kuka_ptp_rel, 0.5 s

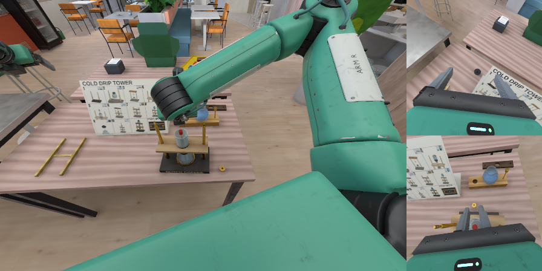R joints 115 25 -105 128 -111 89 114, 511 -70 1026, 62 -13 -78, -18 -98 1, 22. L joints 91 46 -70 73 -123 71 35, 836 417 1123, 72 12 -68, 16 -99 0, 101. Torso joints 575. Base. Camera 128 -24 1362, 61 -21 -77, -33 -94 0

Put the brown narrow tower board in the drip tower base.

R: PTP_REL {A1 -2.67, A2 14.26, A3 -3.09, A4 -8.79, A5 1.55, A6 -18.35, A7 -37.94}
R: GRIP(76.1)
L: PTP_REL {A1 0.10, A2 0.04, A3 0.05, A4 -0.02, A5 0.08, A6 0.07, A7 -0.09}
SET_torso({t1 -1.3})
